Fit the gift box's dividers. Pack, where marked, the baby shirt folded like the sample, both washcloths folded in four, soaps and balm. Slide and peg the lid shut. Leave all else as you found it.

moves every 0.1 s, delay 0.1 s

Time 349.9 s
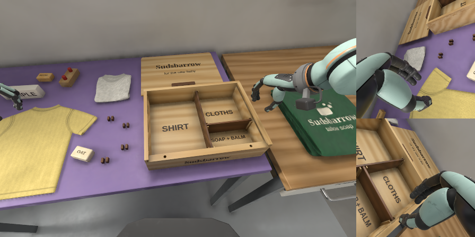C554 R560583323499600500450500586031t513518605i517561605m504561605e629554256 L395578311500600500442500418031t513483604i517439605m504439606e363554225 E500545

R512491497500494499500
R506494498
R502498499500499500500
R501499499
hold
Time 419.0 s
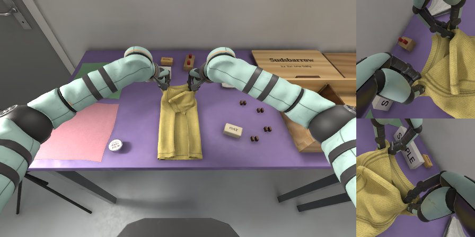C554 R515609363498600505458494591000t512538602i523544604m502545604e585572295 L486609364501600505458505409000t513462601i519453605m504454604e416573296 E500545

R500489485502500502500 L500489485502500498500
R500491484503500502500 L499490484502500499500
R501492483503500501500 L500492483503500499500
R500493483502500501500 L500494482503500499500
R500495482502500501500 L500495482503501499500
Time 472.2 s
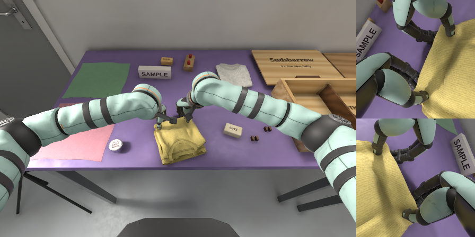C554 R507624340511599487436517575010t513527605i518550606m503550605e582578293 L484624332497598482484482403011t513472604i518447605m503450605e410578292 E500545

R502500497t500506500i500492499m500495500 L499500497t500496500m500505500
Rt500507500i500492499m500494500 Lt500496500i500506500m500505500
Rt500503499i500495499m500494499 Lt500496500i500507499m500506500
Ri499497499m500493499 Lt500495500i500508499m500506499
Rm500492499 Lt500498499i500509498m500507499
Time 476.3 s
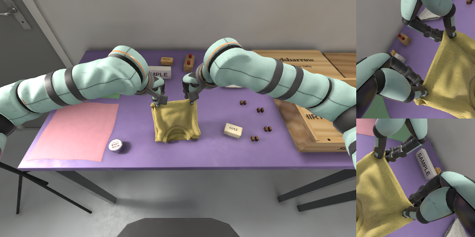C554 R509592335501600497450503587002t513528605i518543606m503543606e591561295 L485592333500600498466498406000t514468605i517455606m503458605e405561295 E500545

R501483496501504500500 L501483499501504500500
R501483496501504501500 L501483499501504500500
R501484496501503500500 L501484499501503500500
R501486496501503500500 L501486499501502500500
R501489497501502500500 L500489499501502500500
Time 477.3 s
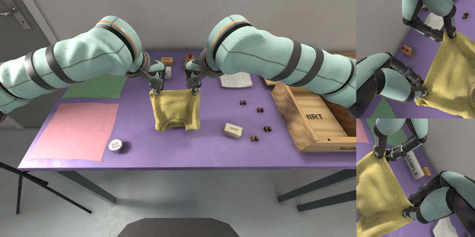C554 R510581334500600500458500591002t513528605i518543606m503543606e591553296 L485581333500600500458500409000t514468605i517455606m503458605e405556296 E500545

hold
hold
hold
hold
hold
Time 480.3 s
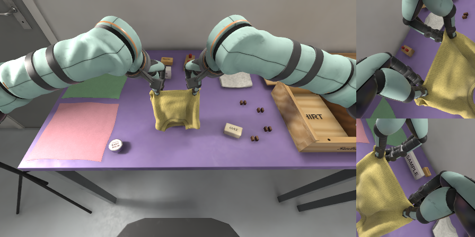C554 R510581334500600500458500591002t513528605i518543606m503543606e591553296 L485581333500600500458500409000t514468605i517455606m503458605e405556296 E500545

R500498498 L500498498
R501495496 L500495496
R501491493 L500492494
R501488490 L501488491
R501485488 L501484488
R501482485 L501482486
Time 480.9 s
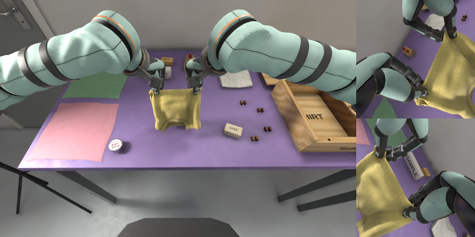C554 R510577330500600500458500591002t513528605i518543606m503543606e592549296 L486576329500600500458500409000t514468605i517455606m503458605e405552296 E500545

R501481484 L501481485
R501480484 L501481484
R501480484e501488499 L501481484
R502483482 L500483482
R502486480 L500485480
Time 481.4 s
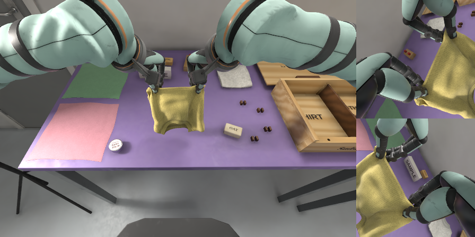C554 R511567321500600500458500591002t513528605i518543606m503543606e593541296 L486567321500600501458500409000t514468605i517455606m503458605e404542296 E500545

R501489478 L501489478
R501491476 L501492477e500493500
R501493476 L500494476e499492499
R500494477 L501494477e500489499
R500494478 L501494478
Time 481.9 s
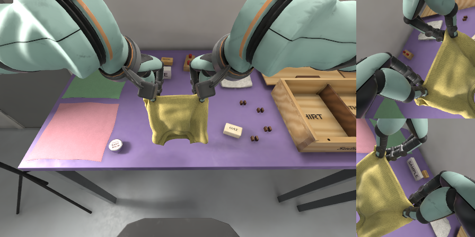C554 R511563309500600501458500591002t513528605i518543606m503543606e594533294 L486563309500600501458501409000t514468605i517455606m503458605e404535295 E500545

R501495480 L500495480
R501495484 L500495485
R500496489 L500496489
R500498494 L500498494
hold
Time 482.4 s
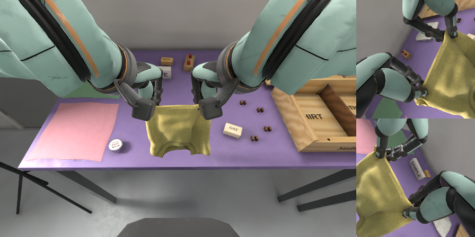C554 R511562302500600500458500591002t513528605i518543606m503543606e594528293 L486562302500600501458500409000t514468605i517455606m503458605e404530295 E500545

hold
hold
hold
L500498498
hold
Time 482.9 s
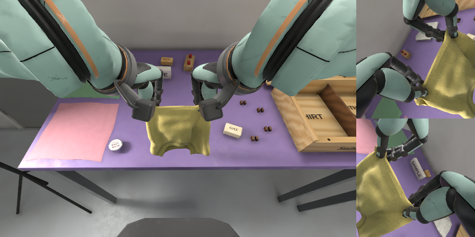C554 R511562302500600500458500591002t513528605i518543606m503543606e594528293 L487562302500600500458500409000t514468605i517455606m503458605e404530294 E500545

hold
B500498500
B500493500
B500484500
B500476500
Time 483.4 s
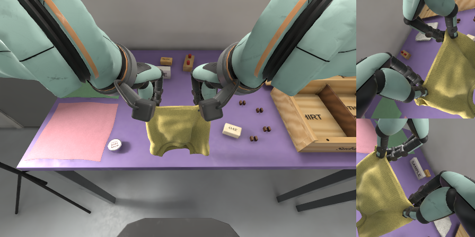C554 R511562302501600500458500591002t513528605i518543606m503543606e595528293 L487562302500600500458500409000t514468605i517455606m503458605e405530294 E500545

B500468500
B500461500
B500454500
R501498499 B500448500
B500443500
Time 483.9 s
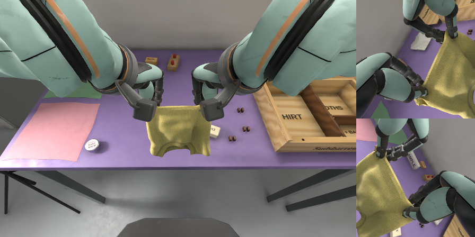C554 R511562302500600500458500591002t513528605i518543606m503543606e595528293 L487562302500600500458500409000t514468605i517455606m503458605e405530294 E500545

B500439499
B500435499
B500433500
B500431500
B500431500
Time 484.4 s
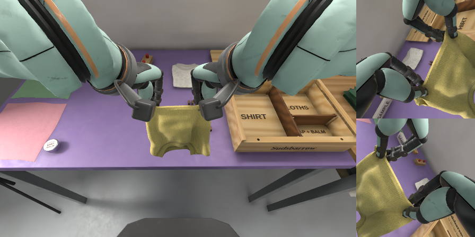C554 R511562302500600500458500591002t513528605i518543606m503543606e594528293 L487562302500600500458500409000t514468605i517455606m503458605e404530294 E500545

B500431500
B500433500
B500435499
B500439499
B500443500
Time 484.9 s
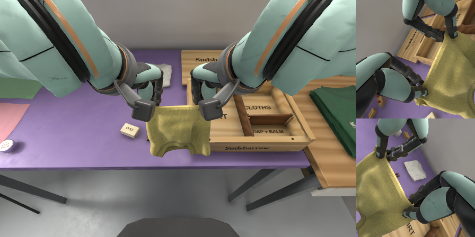C554 R511562302500600500458500591002t513528605i518543606m503543606e593528293 L486562302499600500458500409000t514468605i517455606m503458605e404530294 E500545

B500449500
B500455500
B500461500
B500469500
B500476500
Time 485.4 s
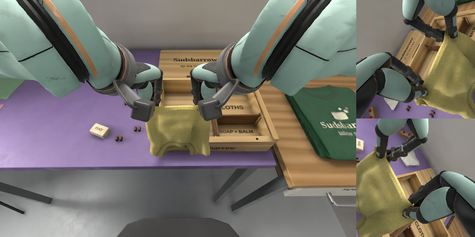C554 R511562302500600500458500591002t513528605i518543606m503543606e593528293 L486562302499600500458500409000t514468605i517455606m503458605e403530294 E500545

B500484500
B500493500
hold
hold
hold
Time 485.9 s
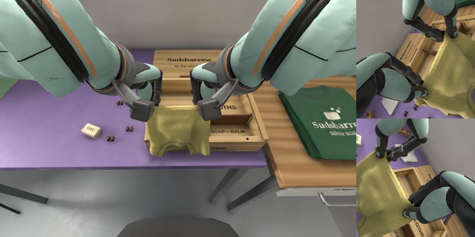C554 R511562302500600500457500591002t513528605i518543606m503543606e593528293 L486562302500600500458500409000t514468605i517455606m503458605e404530294 E500545

hold
hold
hold
hold
hold
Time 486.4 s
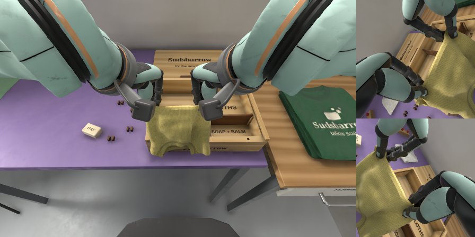C554 R511562302500600500458500591002t513528605i518543606m503543606e594528293 L487562302500600500458500409000t514468605i517455606m503458605e404530294 E500545

hold
hold
hold
R501501497 L501501497
R502504496 L502504496
R503507494 L503507494
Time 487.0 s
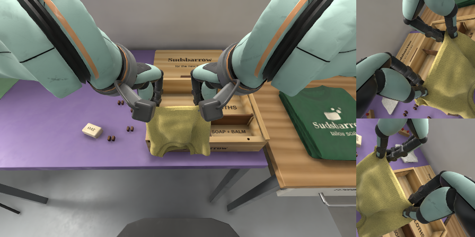C554 R511563302500600500458500591002t513528605i518543606m503543606e594529293 L487563302500600500458500409000t514468605i517455606m503458605e405530295 E500545

R504510493 L504510493
R505512492 L505512492
R506513492 L505514491
R504515493e503522503 L504515493
R502516495500499500500e488570512 L503515496
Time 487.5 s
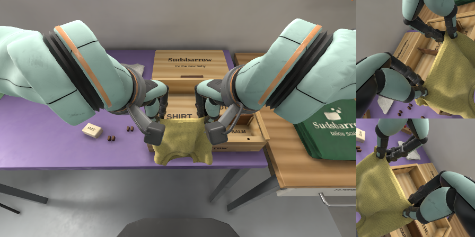C554 R514570299500600500458500591002t513528605i518543606m503543606e596535293 L489570298500600500458500409000t514468605i517455606m503458605e408533297 E500545

R501516499e478597510 L501515499
R501516503e477584500 L500516502
R500515505500501500500e487552494 L499515505499500500500
R500513507499501500500e498527493 L499513508
R500509511499500500500e501518493 L499509511498500500500
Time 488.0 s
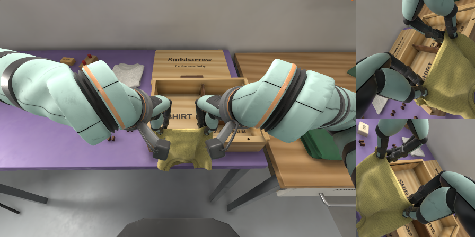C554 R514579300499600499457501590002t513528605i518543606m503543606e589570294 L490579300500600499458499409000t514468605i517455606m503458605e408542298 E500545

R500506515498500500500e498519494 L500506514498500500500
R500504517498500500500 L500504517498500500500
R500504517498500500500 L499504517497500500500
R500504516498500500500 L499504517497500500500
R500503516498500500500 L500503516498500500500
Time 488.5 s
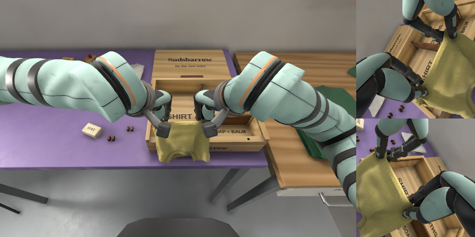C554 R514583309500600494457505590002t513528605i518543606m503543606e587578291 L490583309499600494458494409000t514468605i517455606m503458605e406548297 E500545

R500504516498500500500e491515496 L500504516498500500500e500514499
R500505516498500500500e490516496 L500505516
R500506515498500500500e491514496 L499506515499500499500
R500506515498500500500e491513496 L499507515498500499500
R500507515 L500507515498500500500
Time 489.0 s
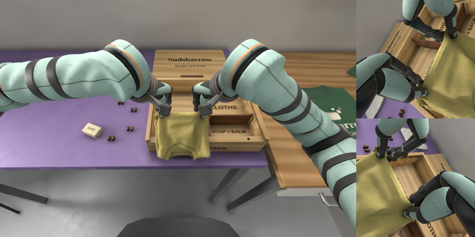C554 R514586318500599489457509590002t513528605i518542606m503543606e583584290 L490586318500599490458491410000t514468605i517455606m503458605e406554297 E500545

R500507515499500500500 L500507515
R500507514498500500500 L500507514499499500500
R500508514 L500507514498500500500
R500507515499500500500 L499508515498500500500
R500507515499500500500e489508498 L499508515
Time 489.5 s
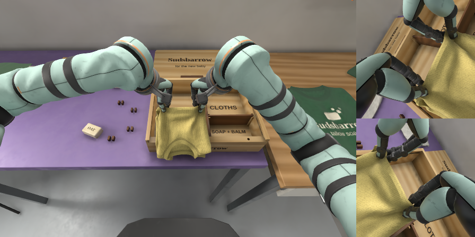C554 R514591326500599486457513589002t513528605i518542606m503543606e579588288 L490591326500599486458487410000t514468605i517455606m503458605e408558297 E500545

R500507515499500500500e488508498 L500507514499500500500
R500507514499500500500e490506499 L500507514498500500500
R500508513499500500500e491505499 L500508514
R501509514499501500500e491505499 L500509514499500500500
R500509513499501500500 L500509514499500500500
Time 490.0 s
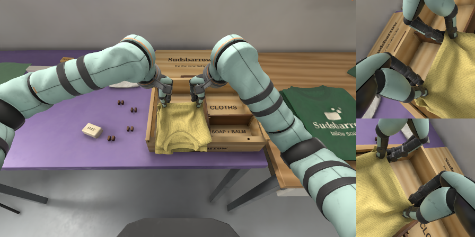C554 R514596335500598482457516589002t513528605i518542606m503543606e573592288 L490596335500598482458484411000t514468605i517455606m503458605e411562297 E500545

R500509513499500500500 L499509513499500500500
R500509513 L499509512
R500509513500500500500 L500509513500500500500
R500508511 L500509512499500500500
R500507510500500500500 L500508510
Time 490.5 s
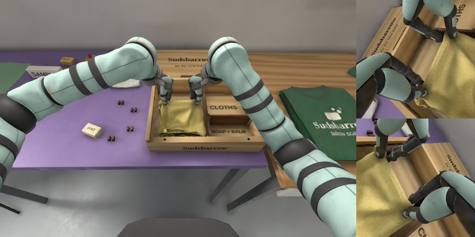C554 R514602343500598480457518589002t513528605i518542606m503543606e570593288 L490602343500598480458482411000t514468605i517455606m503458605e414566298 E500545

R500506508499500500500 L499506508
R500503505 L499503506
R500500502 L500501502
R501499500
L500498499500500500500
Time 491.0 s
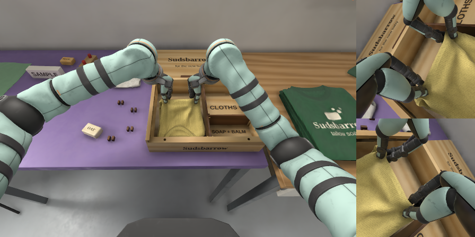C554 R514605347500598479457519588002t513528605i518542606m503543606e569592288 L489605347500598479458481411000t514468605i517455606m503458605e415567298 E500545

L500498499
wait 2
R500499499 L500499500
R500500501 L499500501
R500501502 L499502502
R500502503 L499503503
